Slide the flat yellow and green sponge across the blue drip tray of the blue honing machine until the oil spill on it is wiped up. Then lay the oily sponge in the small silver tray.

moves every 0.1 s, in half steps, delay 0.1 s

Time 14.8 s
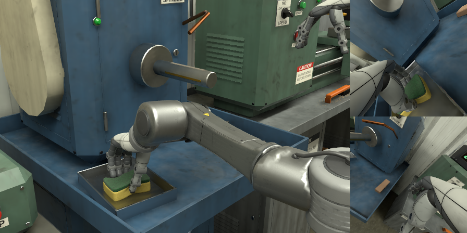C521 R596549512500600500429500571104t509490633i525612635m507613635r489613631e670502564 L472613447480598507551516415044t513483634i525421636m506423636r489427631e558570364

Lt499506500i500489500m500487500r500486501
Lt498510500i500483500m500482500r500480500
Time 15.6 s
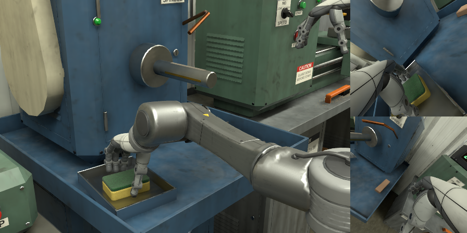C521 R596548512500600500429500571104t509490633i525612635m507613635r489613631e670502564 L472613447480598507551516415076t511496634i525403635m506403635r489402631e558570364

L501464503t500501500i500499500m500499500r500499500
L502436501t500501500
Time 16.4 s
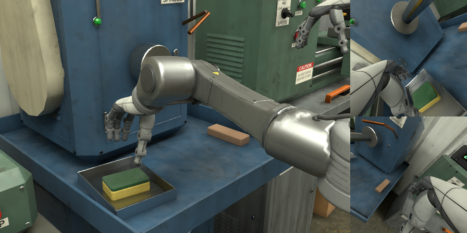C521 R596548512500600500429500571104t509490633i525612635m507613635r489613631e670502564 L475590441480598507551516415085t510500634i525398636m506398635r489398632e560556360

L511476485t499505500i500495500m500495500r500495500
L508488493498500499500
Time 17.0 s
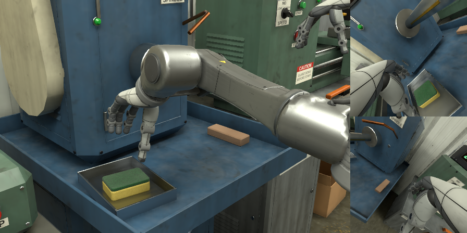C521 R596549512500600500429500571104t509490633i525612635m507613635r489613631e670502564 L477586438480598506551516415097t509506634i525393636m506393635r489392632e563550357

hold
hold
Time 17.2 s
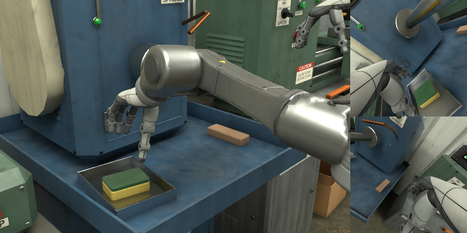C521 R596549512500600500429500571104t509490633i525612635m507613635r489613631e670502564 L477586438480598506551516415097t509506634i525393636m506393635r489392632e563550357

hold
hold
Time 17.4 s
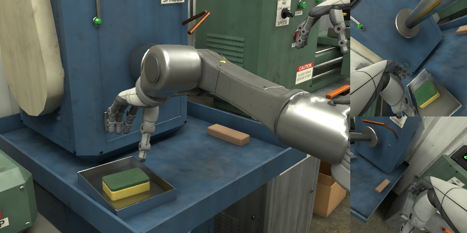C521 R596548512500600500429500571104t509490633i525612635m507613635r489613631e670502564 L477586438480598506551516415097t509506634i525393636m506393635r489392632e563550357

hold
hold
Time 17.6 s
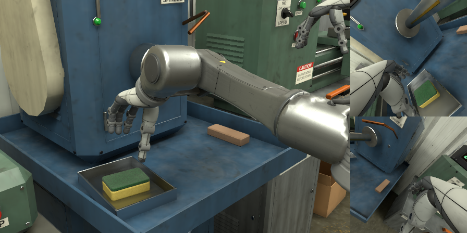C521 R596549512500600500429500571104t509490633i525612635m507613635r489613631e670502564 L477586438480598506551516415097t509506634i525393636m506393635r489392632e563550357

hold
hold
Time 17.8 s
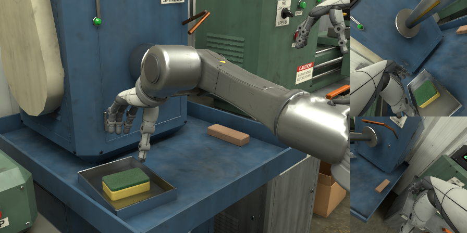C521 R596549512500600500429500571104t509490633i525612635m507613635r489613631e670502564 L477586438480598506551516415097t509506634i525393636m506393635r489392632e563550357

hold
hold
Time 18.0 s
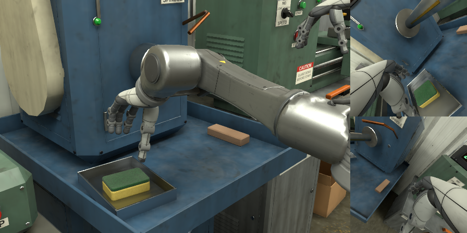C521 R596549512500600500429500571104t509490633i525612635m507613635r489613631e670502564 L477586438480598506551516415097t509506634i525393636m506393635r489392632e563550357

hold
hold
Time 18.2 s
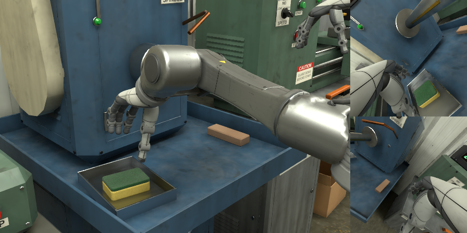C521 R596549512500600500429500571104t509490633i525612635m507613635r489613631e670502564 L477586438480598506551516415097t509506634i525393636m506393635r489392632e563550357

done
